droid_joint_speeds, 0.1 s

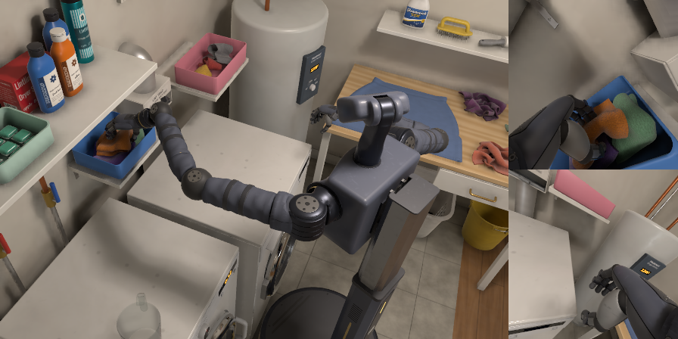R joints -22 63 18 129 41 -57 44, 459 -376 986, 22 11 -97, 97 -15 21, 42, tips 15 19 124, 21 75 125, 4 75 125, -13 76 122, -27 78 109. L joints 85 25 -74 49 30 -67 57, 810 328 1110, 24 21 -95, -83 -45 -32, 48, tips 15 -15 124, 21 -78 125, 4 -78 125, -12 -78 121, -28 -80 109. Torso joints 744. Base. Camera -346 933 2224, 46 -53 -71, -71 -70 6

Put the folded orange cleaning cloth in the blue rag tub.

[0.00, 0.00, 0.00, -0.01, 0.01, 0.01, -0.01, 0.56, 0.000, 0.000, 0.000, 0.000, 0.000, 0.000, 0.000, 0.000, 0.000, 0.000, 0.000, 0.000, 0.000, 0.000, 0.000, 0.01, -0.02, 0.01, -0.02, 0.03, -0.02, -0.03, 0.46, 0.000, 0.000, 0.000, 0.000, 0.000, 0.000, 0.000, 0.000, 0.000, 0.000, 0.000, 0.000, 0.000, 0.000, 0.000, 0.000, 0.000, 0.000, 0.00]
